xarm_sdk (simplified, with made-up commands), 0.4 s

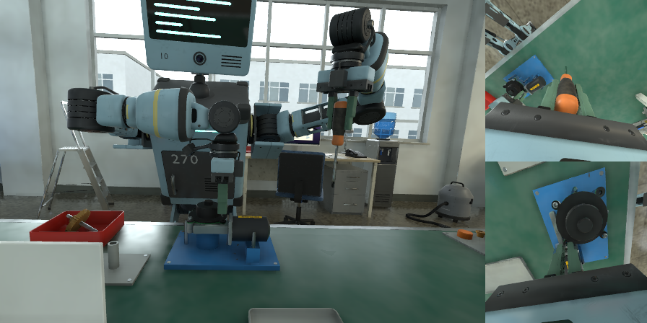R 441 95 125, 1 0 -100, -100 3 -1, 8. L 430 362 329, -1 -1 -100, 72 69 -1, 29. Base. Camera 995 107 318, -99 6 -15, 5 100 4
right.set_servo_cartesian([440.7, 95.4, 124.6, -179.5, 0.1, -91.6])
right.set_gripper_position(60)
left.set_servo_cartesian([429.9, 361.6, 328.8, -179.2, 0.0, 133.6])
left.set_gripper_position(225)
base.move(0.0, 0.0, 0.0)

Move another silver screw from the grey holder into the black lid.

right.set_servo_cartesian([438.6, 97.5, 116.5, -179.5, 0.1, -91.0])
right.set_gripper_position(0)
left.set_servo_cartesian([429.9, 361.6, 329.0, -179.2, 0.1, 133.6])
left.set_gripper_position(3)
base.move(-0.1, 0.2, 0.0)
